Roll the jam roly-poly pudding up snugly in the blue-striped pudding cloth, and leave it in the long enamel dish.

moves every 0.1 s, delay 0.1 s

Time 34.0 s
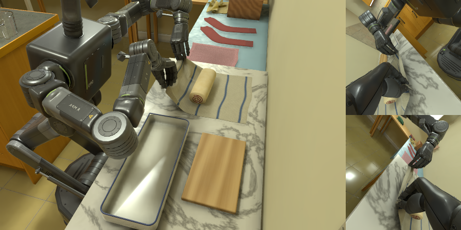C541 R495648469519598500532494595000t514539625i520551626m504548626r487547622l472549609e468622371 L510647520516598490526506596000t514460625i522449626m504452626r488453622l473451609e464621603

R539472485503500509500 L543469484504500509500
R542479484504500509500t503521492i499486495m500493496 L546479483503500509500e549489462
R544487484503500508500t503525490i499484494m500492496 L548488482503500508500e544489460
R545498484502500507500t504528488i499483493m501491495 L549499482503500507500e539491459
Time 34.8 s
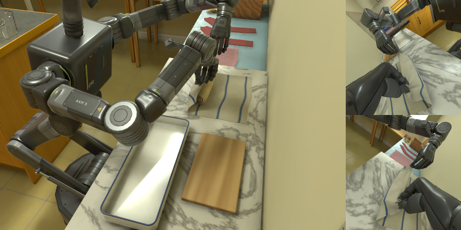C541 R528639458496600507534495594000t515539625i521551626m504549627r487547622l472549609e474621380 L546638508492600497526505596000t514460625i522449626m504452626r488453622l473451609e500616574

R523529491502500504500i497477489 L523532491502499504500
R515526494501500503500 L516529494502500503500
R511522495501500503500t504531485i497481491m503491495e504507509 L511525495501500502500
R506513497t503523491i498485494m503493496 L506514497501500501500
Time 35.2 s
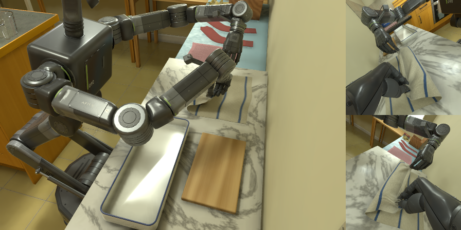C541 R538651455489599509534495594000t515540624i521551626m502547626r487547622l472549609e477627386 L556651505486599499526504597000t514460625i522449626m504452626r488453622l473451609e506620563

R502505498t502518493i498487495m502494497 L502505499
hold
hold
hold
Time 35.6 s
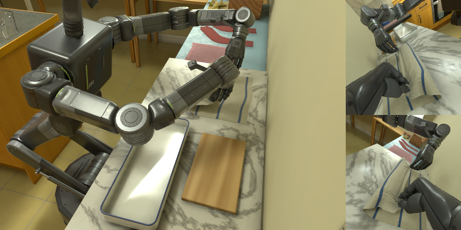C541 R540655455488599509534495594000t515539625i521551626m504548627r487547622l472549609e477628387 L558655505485599500526504597000t514460625i522449626m504452626r488453622l473451609e508622561

R499496499t502516494i499490496m500496497r500502500l499502501 L499496500t505466482i497519491m501509494r499498500l499498501
R498493498t501501498i500506501m500509500r500508501l498509502 L500493501t503486493i499502499m500495499r499492500l497488502e501494498
R498491497t500484500i500520501m500519500r499525501l499525501 L500491501t501514500i500480502m500482500r499475501l498476501
R498489497t500477500i500527500m500526500r499529501l500525500 L500489502t501527501i499474500m500472501r499475501l501473499
